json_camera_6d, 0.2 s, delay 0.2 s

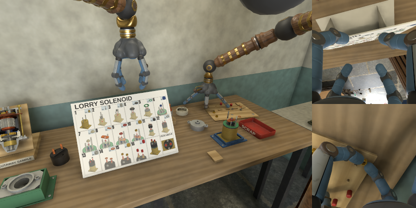R 345 18 1237, 3 90 43, 23 -43 87, 9, tips 0 -14 163, 145 0 158, 0 15 163, -145 0 159. L -100 -89 748, 3 90 43, 62 -35 70, 86, tips 0 52 179, 53 0 179, 0 -53 179, -53 0 179. Base. Camera 569, -3 -90 -43
{"right": {"position": [0.345, 0.018, 1.237], "rotation": [-0.972, -0.074, 0.222, 0.232, -0.426, 0.874], "gripper": 0.009, "thumb": [0.000, -0.014, 0.163], "index": [0.145, 0.000, 0.158], "middle": [0.000, 0.015, 0.163], "ring": [-0.145, 0.000, 0.159]}, "left": {"position": [-0.100, -0.089, 0.748], "rotation": [-0.783, -0.245, 0.572, 0.621, -0.352, 0.700], "gripper": 0.086, "thumb": [0.000, 0.052, 0.179], "index": [0.053, 0.000, 0.179], "middle": [0.000, -0.053, 0.179], "ring": [-0.053, 0.000, 0.179]}, "base": [0.000, 0.000, 0.000]}

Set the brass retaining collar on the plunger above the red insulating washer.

{"right": {"position": [0.345, 0.016, 1.236], "rotation": [-0.972, -0.074, 0.222, 0.232, -0.425, 0.875], "gripper": 0.000, "thumb": [0.000, -0.010, 0.161], "index": [0.132, 0.000, 0.169], "middle": [0.000, 0.009, 0.160], "ring": [-0.133, 0.000, 0.168]}, "left": {"position": [-0.100, -0.089, 0.748], "rotation": [-0.783, -0.245, 0.572, 0.621, -0.352, 0.700], "gripper": 0.086, "thumb": [0.000, 0.052, 0.179], "index": [0.053, 0.000, 0.179], "middle": [0.000, -0.053, 0.179], "ring": [-0.053, 0.000, 0.179]}, "base": [0.000, 0.000, 0.000]}
